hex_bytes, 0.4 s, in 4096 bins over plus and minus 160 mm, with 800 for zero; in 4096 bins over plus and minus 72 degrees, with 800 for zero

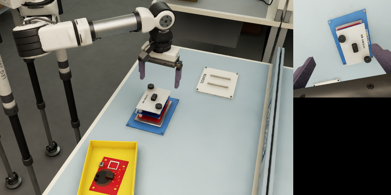R 46 645 878, 0 100 0, -92 0 40, 110. Base. Camera 837, 0 63 77, 100 -1 0

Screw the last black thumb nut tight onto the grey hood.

done
